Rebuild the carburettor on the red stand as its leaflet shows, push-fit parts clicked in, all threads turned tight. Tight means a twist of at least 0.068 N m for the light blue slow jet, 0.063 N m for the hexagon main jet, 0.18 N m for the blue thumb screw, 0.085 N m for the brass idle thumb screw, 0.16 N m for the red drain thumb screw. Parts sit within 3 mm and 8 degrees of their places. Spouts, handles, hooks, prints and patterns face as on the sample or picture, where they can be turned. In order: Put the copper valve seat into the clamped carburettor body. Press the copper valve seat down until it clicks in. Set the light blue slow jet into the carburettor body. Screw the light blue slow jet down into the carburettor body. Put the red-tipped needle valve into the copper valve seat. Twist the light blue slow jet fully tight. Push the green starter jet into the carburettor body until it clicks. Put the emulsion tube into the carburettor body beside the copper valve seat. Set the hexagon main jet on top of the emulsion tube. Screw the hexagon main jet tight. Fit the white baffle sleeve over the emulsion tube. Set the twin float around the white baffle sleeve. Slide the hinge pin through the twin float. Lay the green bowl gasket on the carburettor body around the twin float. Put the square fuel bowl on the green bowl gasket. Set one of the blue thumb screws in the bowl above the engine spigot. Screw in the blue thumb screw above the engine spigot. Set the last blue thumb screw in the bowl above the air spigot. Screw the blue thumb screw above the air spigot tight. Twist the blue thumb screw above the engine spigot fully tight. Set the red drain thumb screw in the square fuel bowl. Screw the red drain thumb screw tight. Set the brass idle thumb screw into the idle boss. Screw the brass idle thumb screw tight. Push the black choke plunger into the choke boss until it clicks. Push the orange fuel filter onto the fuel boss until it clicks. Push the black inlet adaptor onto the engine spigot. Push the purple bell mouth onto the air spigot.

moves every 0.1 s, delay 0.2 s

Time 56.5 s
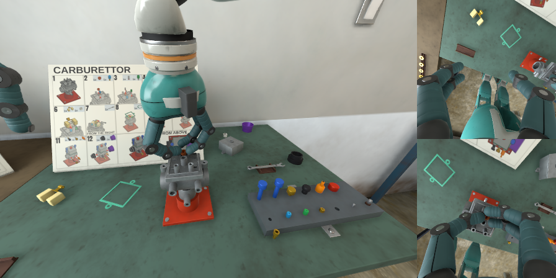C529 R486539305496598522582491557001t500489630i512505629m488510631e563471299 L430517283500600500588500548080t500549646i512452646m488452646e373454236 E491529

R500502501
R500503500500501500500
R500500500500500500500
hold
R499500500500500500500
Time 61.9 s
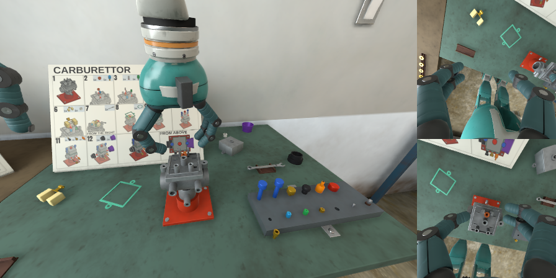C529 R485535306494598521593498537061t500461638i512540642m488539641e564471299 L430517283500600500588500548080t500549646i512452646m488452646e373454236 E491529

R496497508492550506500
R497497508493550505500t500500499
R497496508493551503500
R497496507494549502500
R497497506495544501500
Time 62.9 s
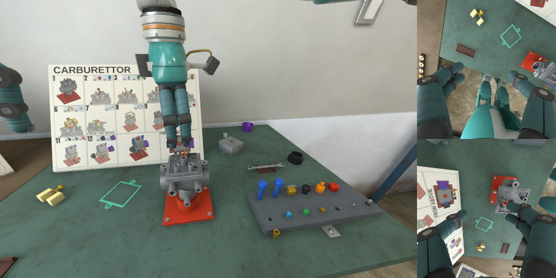C529 R482532313500600501525501403067t500457642i512542644m488542644e556476298 L431517283500600500588500548080t500549646i512452646m488452646e373454236 E491529

hold
R500500500
hold
hold
R500506500500499500500
R501511500
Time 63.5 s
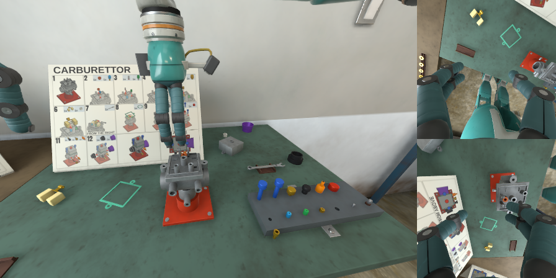C529 R482532314500600500515500401067t500457642i512542644m488542644e555476298 L430517283500600500588500548080t500549646i512452646m488452646e373454236 E491529

R501512500
R500510501
R500508500
R500505500
R500504500
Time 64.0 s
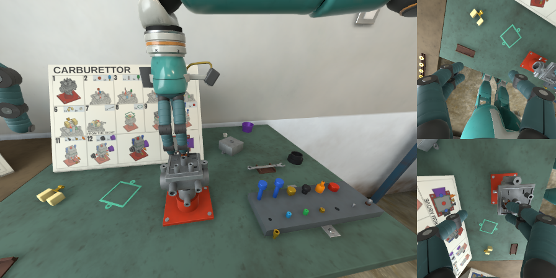C529 R482537314500600500516500401067t500457642i512542644m488542644e555479298 L430517283500600500588500548080t500549646i512452646m488452646e373454236 E491529

R500505500
R500506500i500500501
R500507500
R500509500
R500510500i500501502
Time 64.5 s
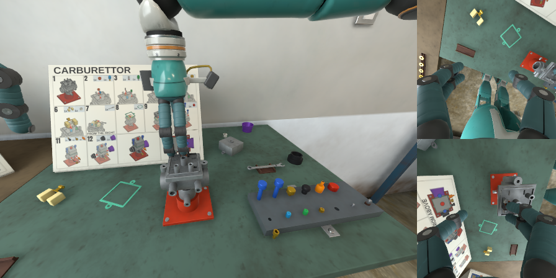C529 R482537314500600499516499401067t500457642i512542642m488542644e555479298 L430517283500600500588500548080t500549646i512452646m488452646e373454236 E491529

R500511500i500501503
R500511500
Ri500501504
R500511501
hold
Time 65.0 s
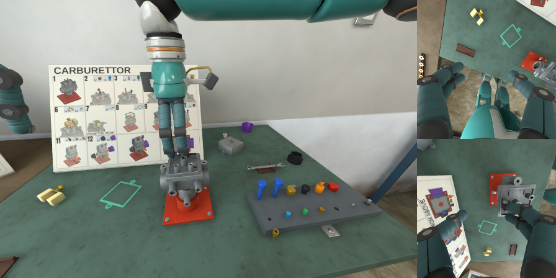C529 R482538314501600498517498401067t500457642i512542642m488542644e554480298 L430518283500600500588500548080t500549646i512452646m488452646e373454236 E491529

Ri500501505
hold
R501512500
R501514500
R501515501
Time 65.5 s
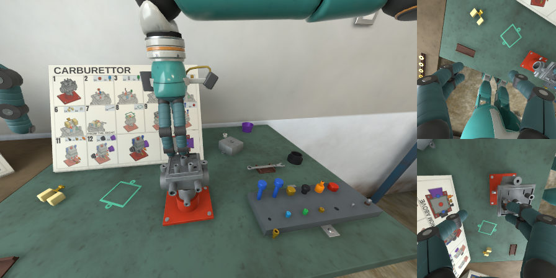C529 R482538314501600497517497401067t500457642i512542643m488542644e554480298 L430518283500600500588500548080t500549646i512452646m488452646e373454236 E491529

R501516501i500502504
R501517501i500502505
R501518501
Ri500503505
hold
